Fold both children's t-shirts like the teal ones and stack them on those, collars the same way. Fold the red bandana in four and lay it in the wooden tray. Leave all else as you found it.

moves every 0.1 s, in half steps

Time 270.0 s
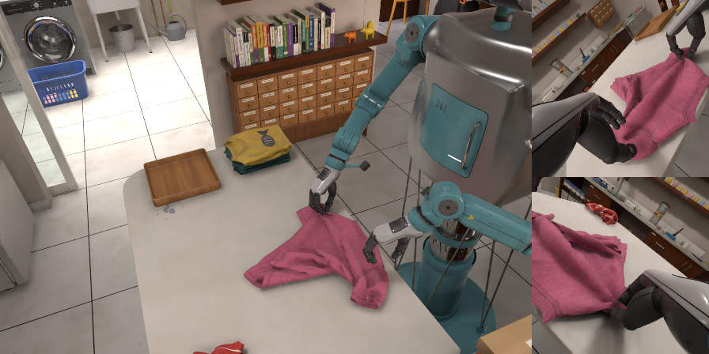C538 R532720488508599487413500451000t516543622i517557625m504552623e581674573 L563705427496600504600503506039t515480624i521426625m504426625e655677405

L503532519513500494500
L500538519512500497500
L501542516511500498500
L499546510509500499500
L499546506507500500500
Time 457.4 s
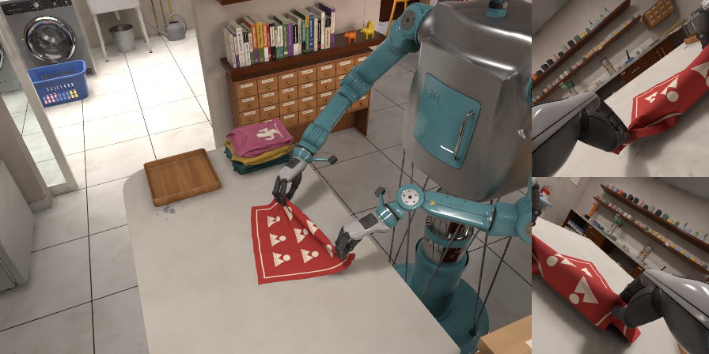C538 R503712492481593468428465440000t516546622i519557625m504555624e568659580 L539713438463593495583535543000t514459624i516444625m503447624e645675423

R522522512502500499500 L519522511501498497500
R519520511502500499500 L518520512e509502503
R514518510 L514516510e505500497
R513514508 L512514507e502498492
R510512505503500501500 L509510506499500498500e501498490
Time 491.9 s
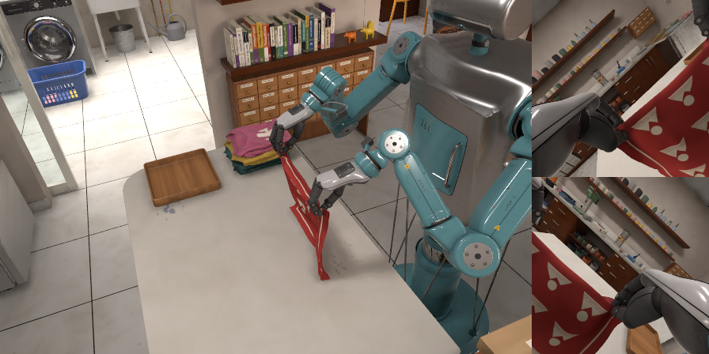C538 R502663488476596486412472462000t515545622i522556625m504552624e551678551 L523668431472596495592528528000t515455622i519443625m504445624e599674400

R475528490502500496500 L476528492501500494500
R476528492502500496500 L477526491502500496500
R475526490501500497500 L477526491
R475528490499500496500 L476526492501500497500
R473526491499500496500 L476526492502500496500
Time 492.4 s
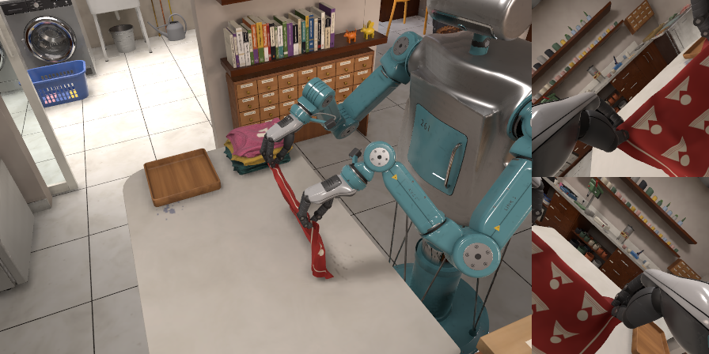C538 R496671486479597487411476462000t515545622i522556625m504552624e551678551 L517675429476597496593524529000t515455622i519443625m504445624e599674400

R473526491502500496500 L473524491502500496500
R473526491502500496500 L475524490502500496500
R472526490 L475524490501500497500
R472524490501500497500 L475524490501500497500
R472524490501500497500 L472524490501500497500
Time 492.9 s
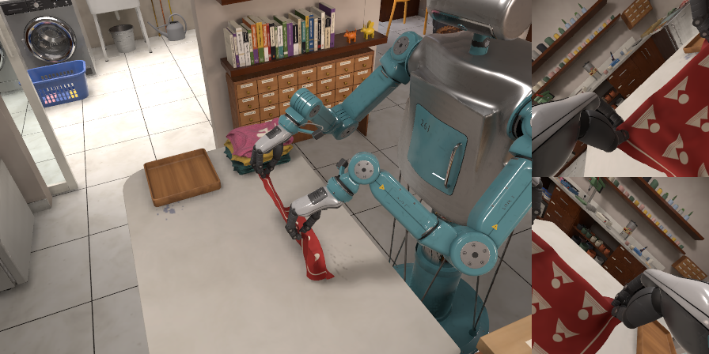C538 R488678484483598489410480462000t515545622i522556625m504552624e551678549 L510681427480598497594520529000t515455622i519443625m504445624e598674401

R472526490501500497500 L472524490502500496500
R472526490501500497500 L473524491
R472526490501500497500 L473524491501500497500
R470524491501500497500 L473524491501500497500
R470526491501500497500 L472524490501500497500
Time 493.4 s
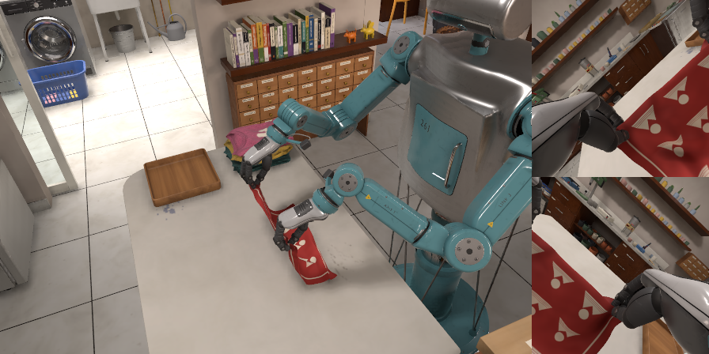C538 R481685481486598489409483462000t515545622i522556625m504552624e549677546 L503688424483598499594517529000t515455622i519443625m504445624e596673403

R471526488501500497500 L472524490502500499500
R471526488 L472524490502500499500
R470524491502500499500 L472524490501500497500
R470524491501500497500 L472524490501500497500e485486503
R469524489501500497500 L472524490
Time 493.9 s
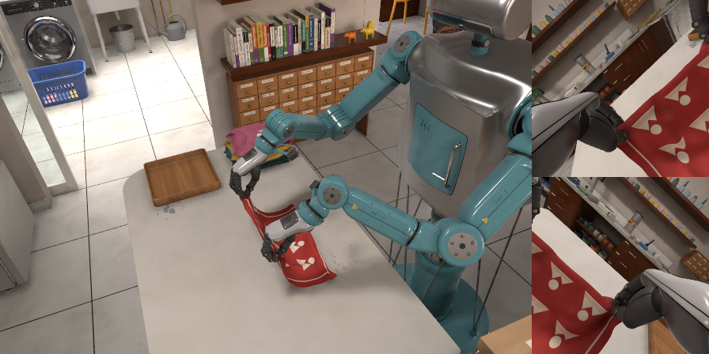C538 R473691478489599490409486461000t515545622i522556625m504552624e547674542 L495694421485599500595514529000t515455622i519443625m504445624e592670405

R469526489 L472524490502500499500
R472524490502500499500 L473522491
R473520489e484482494 L473520491501500497500
R475518490e481480500 L477518491
R478516495500500500500e484482498 L480516491
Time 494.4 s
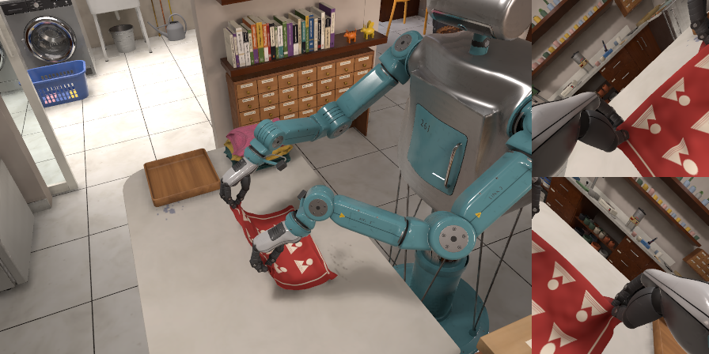C538 R466697475490599491409487461000t515545622i522556625m504552624e543670539 L488700419487599500595512529000t515455622i519443625m504445624e588667407

R482514495499500498500e491486494 L484514494
R485512495 L485510495
R488508496 L489508498
R491506497 L492506498
R496504498 L496504498
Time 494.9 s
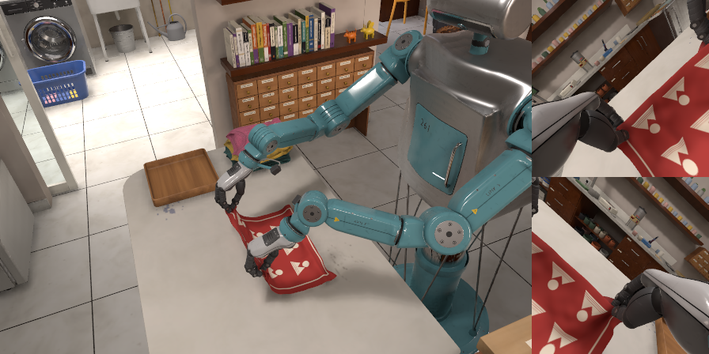C538 R463700474490599491409488461000t515545622i522556625m504552624e542668537 L485702418487599500595512529000t515455622i519443625m504445624e586666409

hold
R500500500
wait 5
B503500500
B514500500
B528500500
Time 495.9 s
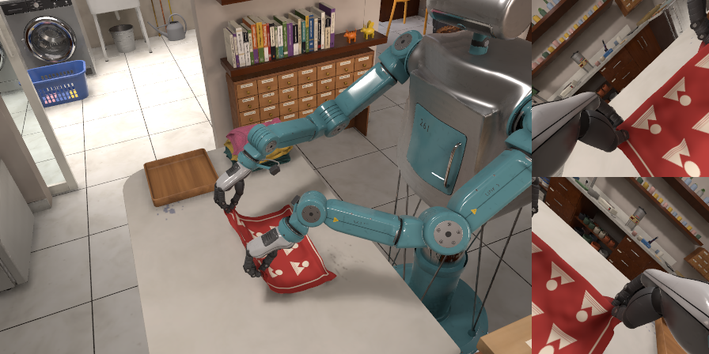C538 R461699474490599491409487461000t515545622i522556625m504552624e539668536 L484701417487599500595513529000t515455622i519443625m504445624e584665408

B539500500
L494504499501500497500 B539500500
B529500500
B513500500
hold
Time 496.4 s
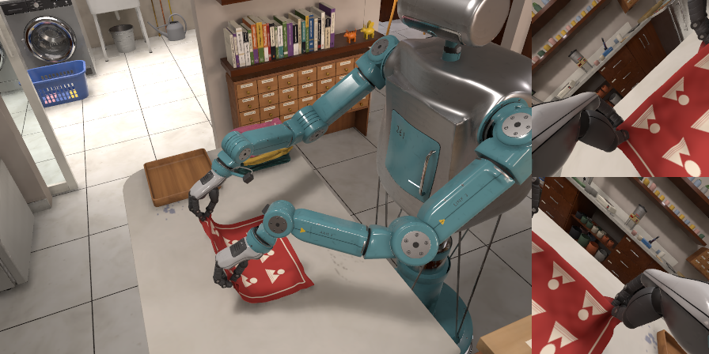C538 R444700467491599491409488461000t515545622i522556625m504552624e524667530 L467702411488599501595511529000t515455622i519443625m504445624e568665403

hold
hold
hold
hold
hold
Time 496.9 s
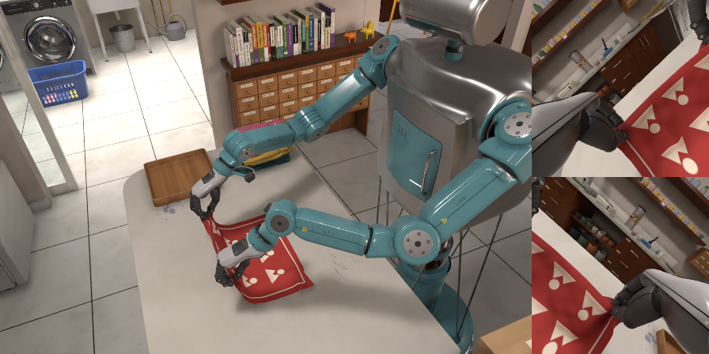C538 R445700468490599491409488461000t515545622i522556625m504552624e525668531 L468702411488599500595512529000t515455622i519443625m504445624e569665403

hold
hold
hold
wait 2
R506498501 L504500502
R509498503499500503500 L509498503499500503500
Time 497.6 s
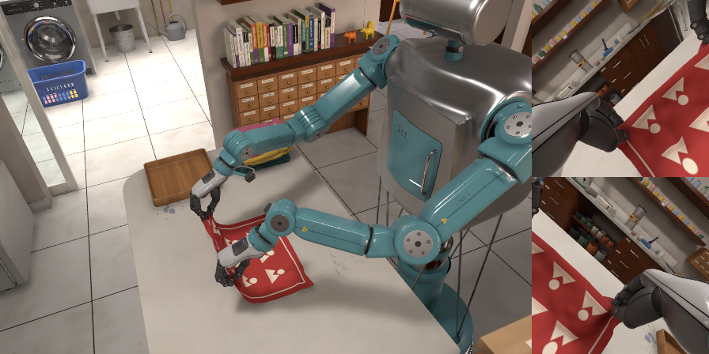C538 R446699468490599491409487461000t515545622i522556625m504552624e525668531 L468702411488599500595512529000t515455622i519443625m504445624e569665403

R516498506 L515498505498500504500
R522496507498500504500 L519498507499500506500
R527494509497500507500 L523498509499500506500
R531496511498500508500 L525498510497500507500
R535498513498500508500 L528498510497500509500
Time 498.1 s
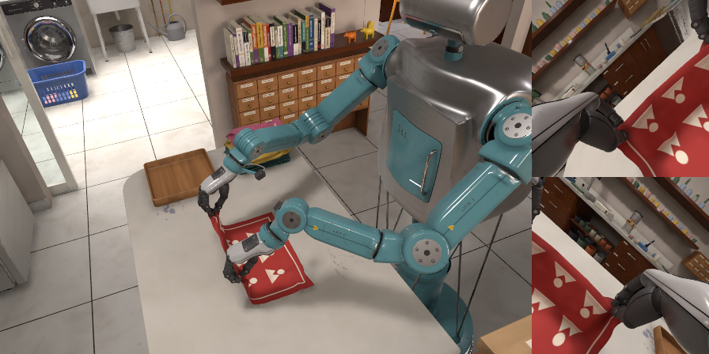C538 R452698470485598489409482462000t515545622i522556625m504552624e529673536 L473701413483598499594517529000t515455622i519443625m504445624e574670401

R538500514497500509500 L532500513497500509500
R539500515497500509500 L534500511498500511500
R538502514497500509500 L534500511498500511500
R538506514497500509500 L531504511496500512500
R536510512496500512500 L531510511495500510500
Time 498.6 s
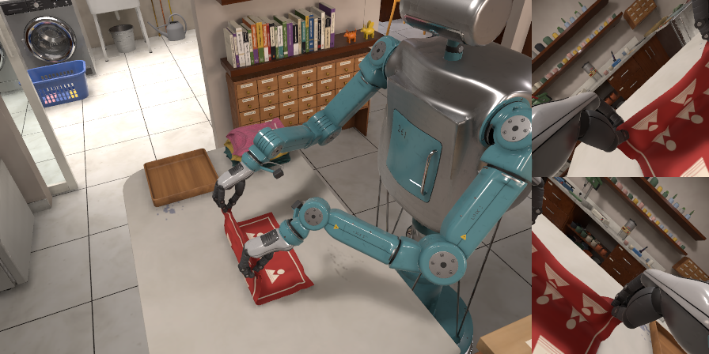C538 R461699474476596486411473463000t515545622i522556625m504552624e537680545 L482701416473596496592528528000t515455622i519443625m504445624e584678399

R535514513496500512500 L531514511496500512500
R535518513496500512500 L530516509496500512500
R534522511494500513500 L528520510496500512500
R533526510494500513500 L528522510496500512500
R531526511496500512500 L528522510494500513500e538518499
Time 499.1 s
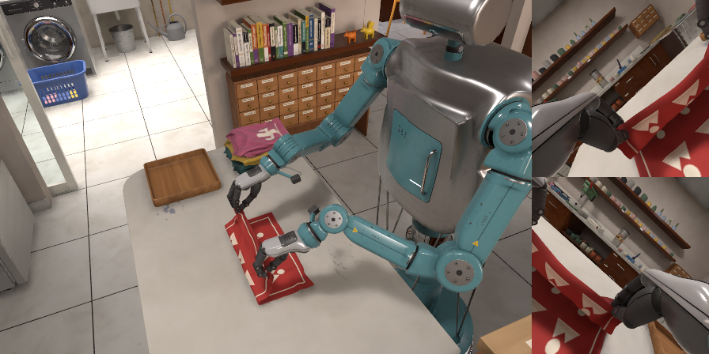C538 R470703477465592482415461464000t515545622i522556625m504552624e549687552 L489706419462592492588538527000t515455622i519443625m504445624e594684399

R531526511496500512500 L527522509494500513500
R531526511496500512500 L525522510496500512500
R531528511498500511500 L525524510497500509500
R528530510498500511500 L524526508497500509500
R526532507497500509500 L523526506497500509500
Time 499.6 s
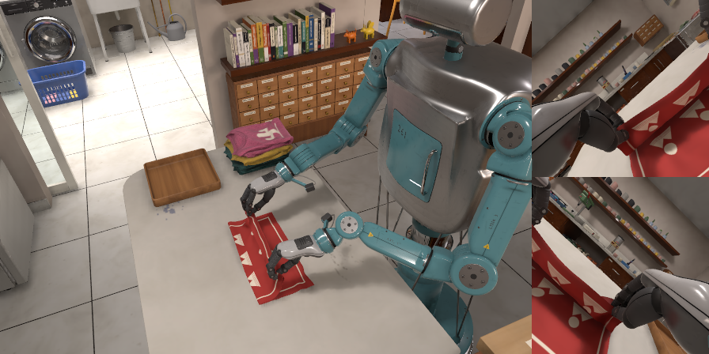C538 R477710480456587479420451466000t515545622i522556625m504552624e561691556 L495712422453587488584548525000t515455622i519443625m504445624e604688400

R522530507497500509500 L520524506497500509500
R519526507497500509500 L519524507497500509500
R516524506497500507500 L514522507497500507500
R515522505499500506500e524504504 L512518504499500506500
R510518505 L509512503499500506500
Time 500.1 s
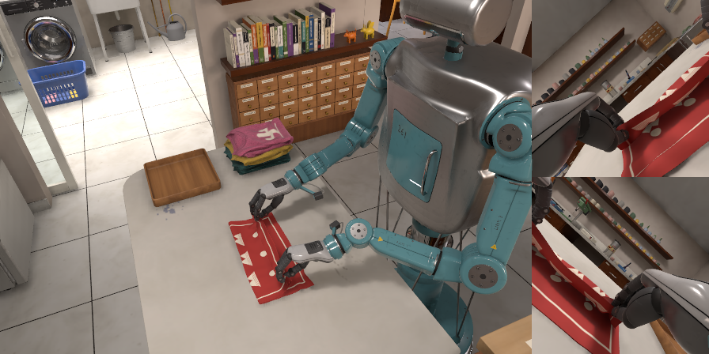C538 R482717481450583477424445467000t515545622i522556625m504552624e571693557 L500717423447584486580555524000t515455622i519443625m504445624e611691403

R507512503499500503500 L506510501
R503506501 L503506501
R502502499
hold
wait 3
R501502502 L503502501
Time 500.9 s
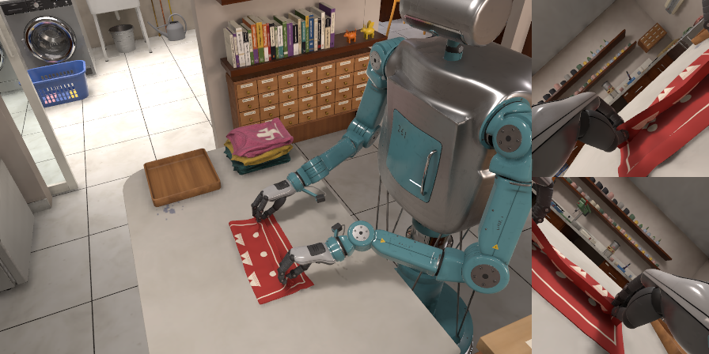C538 R483718481449583476424444467000t515545622i522556625m504552624e572693557 L500718423446583486579556523000t515455622i519443625m504445624e612692404

R505506504 L504506502
R508508505 L507508503500498500500
R507506503498500501500 L507506503
R506504501 L504504502
hold
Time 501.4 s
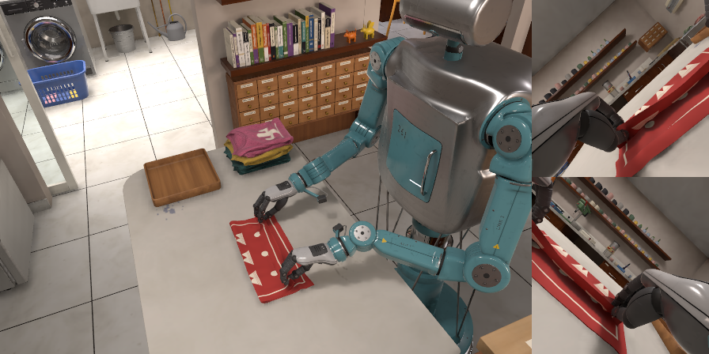C538 R484720482449582476424443467000t515545622i522556625m504552624e575694558 L502720424446583485579556524000t515455622i519443625m504445624e613692405

R500500500
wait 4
R501500502
hold
hold
hold
R500500500502500496500t503519491i498482492m500494497 L502500499501500497500t503481491i501516493
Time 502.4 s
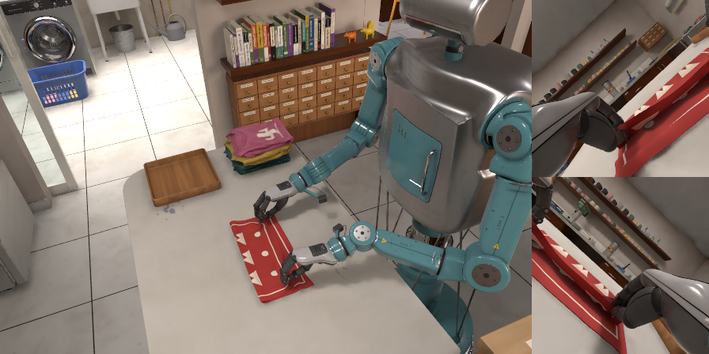C538 R484720482448582476424443467000t515545622i522556625m504552624e575694558 L502720424446583485579556524000t515455622i519443625m504445624e613692405

R502500499503498491500t501508497i498490496m500499499 L502500499503500493500t502493497i502508497m500501499
R502498499505498485500t500494501i498501499m500506500 L503498501504500488500t500506501i502500500m500497501
R503498501505500482500t499491502i497502500m500506501 L503498501505502482500t500511503i501497501m500495502
R503498501507500478500t500484502i499508500m501510501 L503498501507502478500t499515503i501493501m500492502
R503498501509500477500t500490502i500506501m500505501 L503498501508500476500t500510502i500495501m500496501e474488481
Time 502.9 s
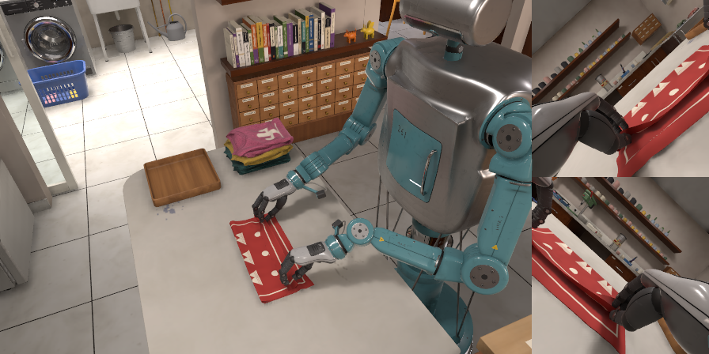C538 R485720483460589480418455465008t515536624i521558625m504559625e568692560 L503720424456589489586545526010t515465624i521440625m504440625e611691402

R503498501509500477500t500491500i500508500m500507500 L503498501508500476500t500508500i500494500m500494500
R503498501508500476500t500498500i500503500m500502500 L503500501508500476500t500501500i500499500m500499500
R503498501510498475500t500495500i500506500m500505500 L503500501510500475500t500505500i500495500m500495500
R500500500510498475500t500498500i500502500m500502500 L499498503510500475500t500501500i500498500m500498500
R500500500508500476500t500494500i500505500m500506500 L498498501508500476500t500506500i500494500m500494500
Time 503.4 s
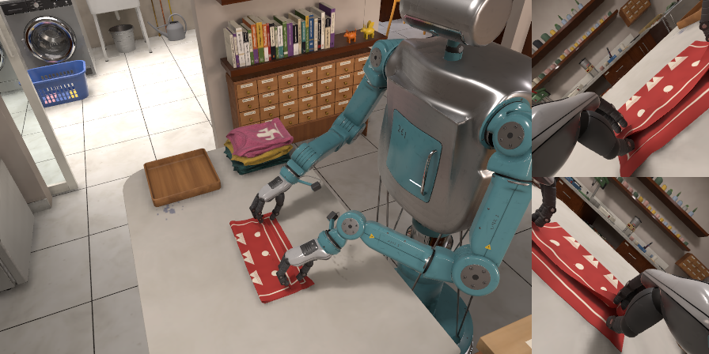C538 R487720483480597488411477461025t515527624i521567625m504567625e558689559 L504720425477597497593523528024t515473625i521434626m504434626e603688400

R500500500506500477500m500504500 L500500500507500478500
R500500500507500481500 L502500499506500484500
R500500500506500487500 L500500500504500488500
hold
L498500501501500497500
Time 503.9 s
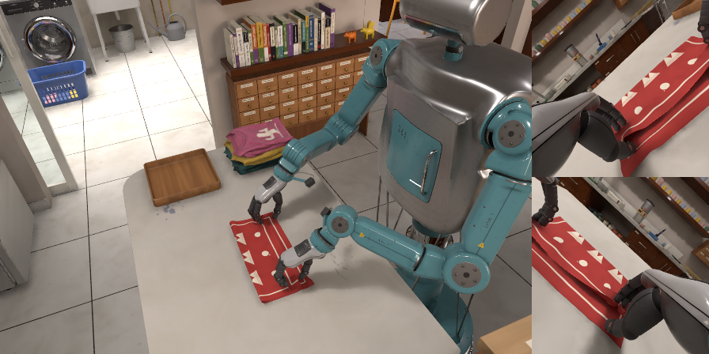C538 R487720483495600493408492461033t515523624i521571625m504571625e553688556 L505720425490600502595509529033t515477625i521429626m504429626e598686400

hold
hold
hold
R496498498501500497500 L496498498502500496500
R491498497503500493500 L492496495503500493500
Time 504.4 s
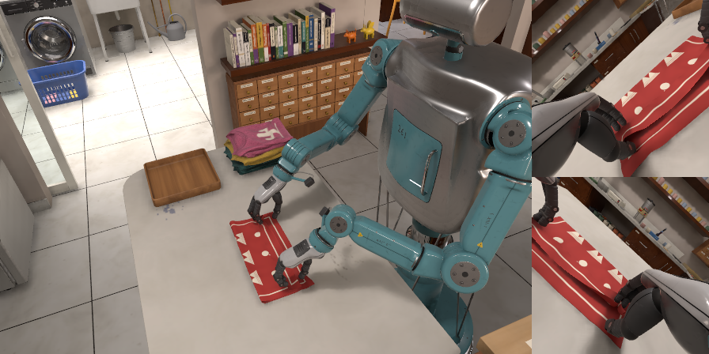C538 R487720483496600493408493460033t515523624i521571625m504571625e552688556 L504720425493600502595506529033t515477625i521429626m504429626e597686400

R485498495504502488500 L490496495505500490500
R485498495505502485500 L487498494506500487500
R485496495506500484500 L490496495506500484500
R488496496506500484500 L491498497506500484500
R494500499505500485500 L497500499505500485500
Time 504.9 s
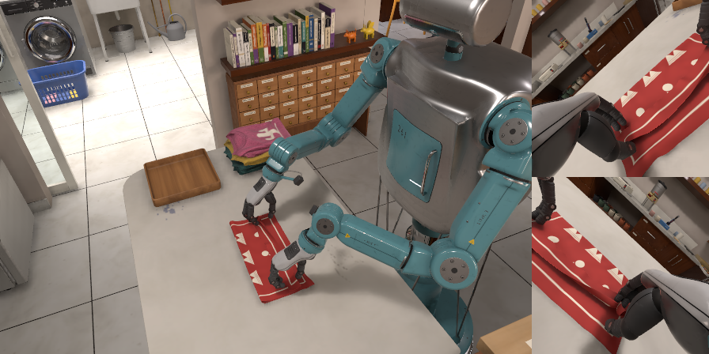C538 R484719482509600498408508461033t515523624i521571625m504571625e545685550 L502719424505600508595493529033t515477625i521429626m504429626e591683400

R503502501504500488500 L503502501503500486500
R506502501503500491500 L507504503503500491500
R508504502 L509502503503500493500
R512502504501500497500 L515502505
R516500506 L518500505
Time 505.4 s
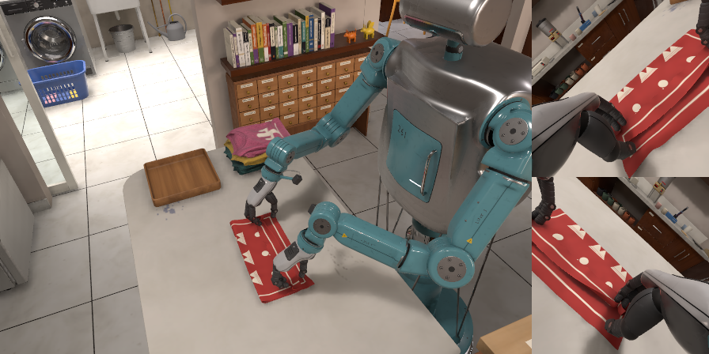C538 R487720483515599500409514461033t515523624i521571625m504571625e544685549 L505720425512599510595486529033t515477625i521429626m504429626e589682401

R517500508 L519500507
R519502507 L522502507
R519500507 L522500507
R520500506501500497500 L523500506e513502491
R519500507 L522500507
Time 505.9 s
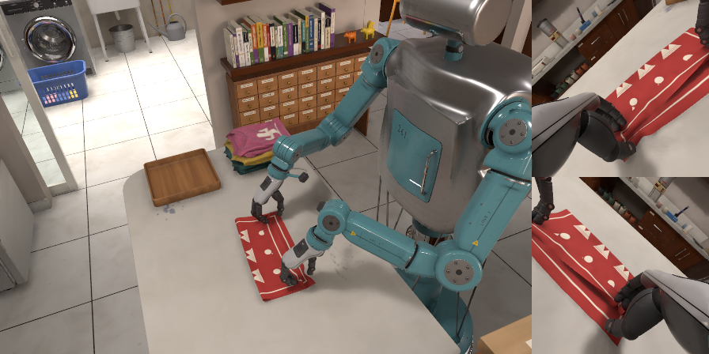C538 R492720485516599500409515461033t515523624i521571625m504571625e547686551 L511720427512599510595486529033t515477625i521429626m504429626e593684400

R519500507 L522500507
R519500507 L522500507
R519500507e507502514 L522500507
R519500507e507500514 L520500509
R519502507e510502512 L520502509
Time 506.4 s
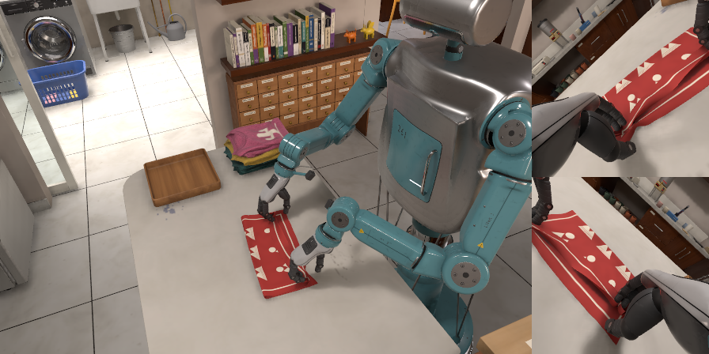C538 R496720487516599500409515461033t515523624i521571625m504571625e550687555 L516720429512599510595486529033t515477625i521429626m504429626e597685399

R519502507e512504511 L522502507
R520500506e512504511 L522502507
R518500505 L519500507
R515500505 L516500506
R512500504 L512500504
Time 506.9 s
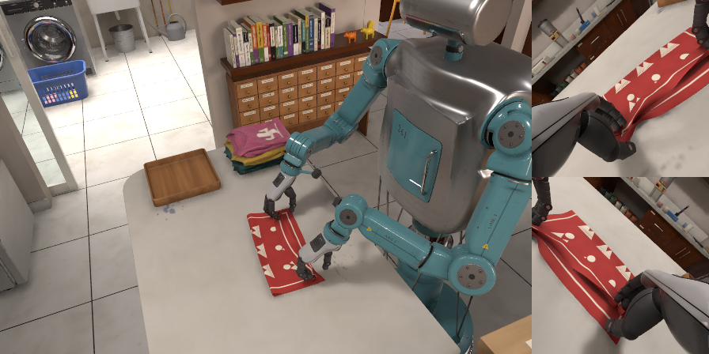C538 R501720488516599500409515461033t515523624i521571625m504571625e552687557 L521720431512599510595486529033t515477625i521429626m504429626e601687399

R509500503 L508500502
L506500501
hold
hold
hold
R500496500499500503500t500505500i500495500m500495500 L498494501t500494500i500506500m500506500
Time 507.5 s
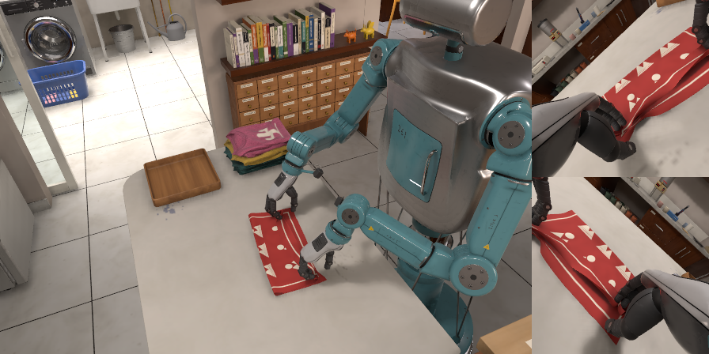C538 R502720488516599500409515461033t515523624i521571625m504571625e553688558 L522720431512599510595486529032t515477625i521429626m504429626e602687399

R498488501 L497484499
R497480499499500503500t500505500i500495500m500495500 L494474499t500497500i500501500m500501500
R493472497499500506500m500499500 L492470498499500503500t500492498i500504499m500502499
R493472497499500506500t501510498i500494498m500497499 L489470498499500506500t500499500i500501500m500501500
R491472497499500506500t500499500i500499500m500499500 L486472497498500504500m500502500
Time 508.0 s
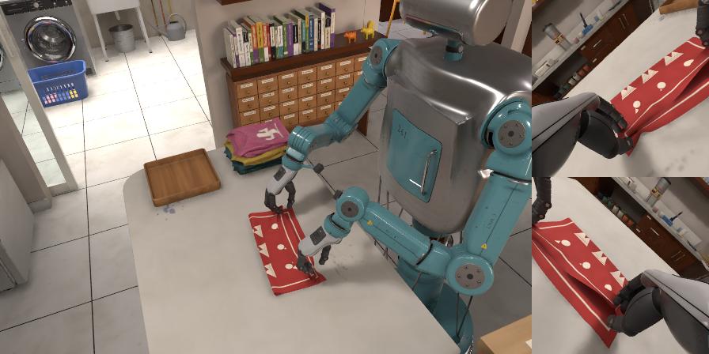C538 R500714488512599499408511461017t516532623i521563624m504565625e552687558 L520713430509599509595488529019t515469624i521435625m504435625e599686399

R488472496499500506500t500505499i500496499m500497499 L482474495498500504500
R482474495499500506500t499496501i500502501m500500501 L477474491497500507500t500501500
R482476495498500504500 L475478490
R481480493498500504500t500497501 L473482491499500506500
R484484494498500504500 L476488492
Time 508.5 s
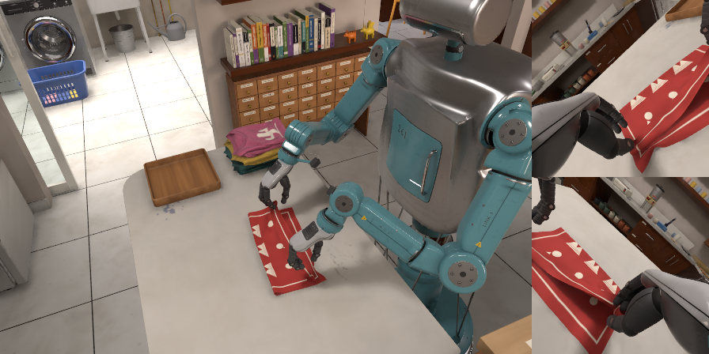C538 R496708486508600498408506461021t515529624i521564625m504565626e549686556 L513708428505600507595493529021t515471624i521435626m504435625e595684398

R488490496498500504500 L482492495498500504500
R493494497 L491494497
hold
hold
hold
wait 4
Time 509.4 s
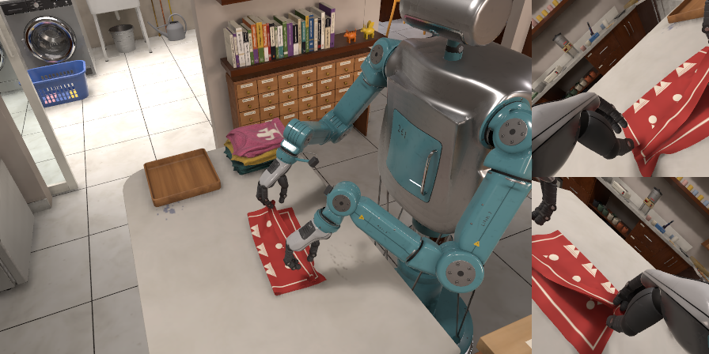C538 R495707486506600497408505461021t515529624i521564625m504565626e548686555 L512707427504600506595494530021t515471624i521435626m504435625e593683398

R501500502501500502500 L498500504500504500500t500501500i500499500m500499500
R504500502499500503500 L493500504500506500500
R504502502498500504500 L488498508498510501500
R504502502498500504500 L485496510497512502500
R507502503498498504500 L482496512498516504500
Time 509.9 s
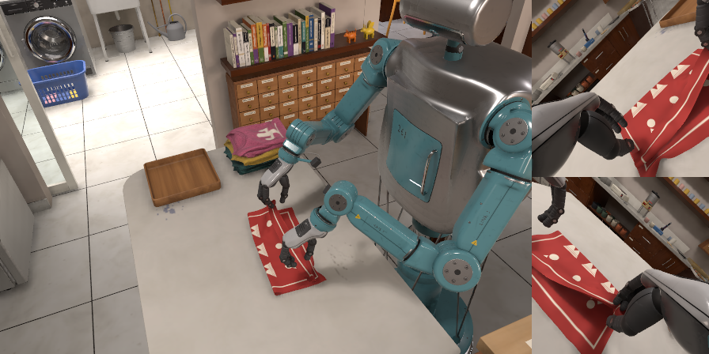C538 R495707486504600496408502461021t515529624i521564625m504565626e549686557 L509706429503600505597496522023t515472624i521434626m504434625e591682398

R508502505497498507500 L478498514498518504500
R509504506495498508500 L476498518497522502500
R510506505495498508500 L473496520497526502500
R512506507495498508500 L472496523498528504500
R512506507497496509500 L473498525498530504500
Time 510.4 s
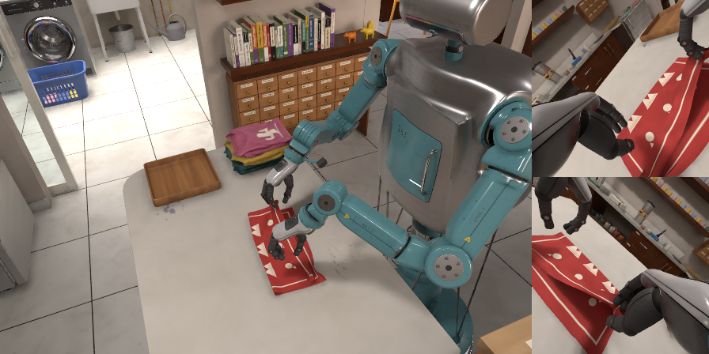C538 R498708488497600492409494459021t515529624i521564625m504565626e554687561 L502706434502600501600498500023t515472624i521434626m504434625e587679398

R512506507495496510500 L475500528498530504500
R512506507495498510500 L478498531499530503500
R512508507495498510500 L481500534499530503500
R512508507495496510500 L482500535501532502500
R513508506495496510500 L485502539500534500500
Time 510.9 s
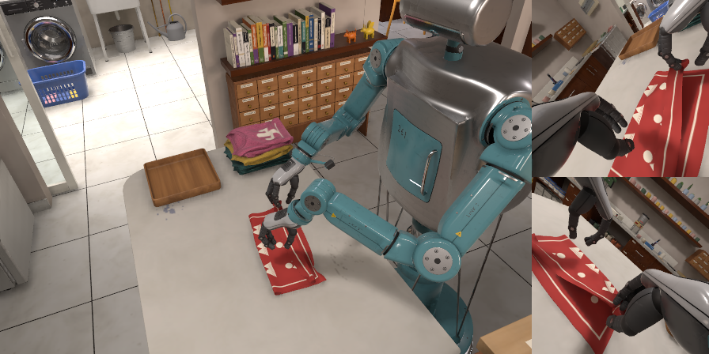C538 R500710489488598487411483457021t515529624i521564625m504565626e560687568 L497706443500600500596500471023t515472624i521434626m504434625e581676400

R513508506497498509500 L486500540500534500500
R514510507497498509500 L486504545501536502500
R514510507495496510500 L485506546501538502500
R514510507495496510500 L483506547500536500500
R514510507495498510500 L483508547500536500500
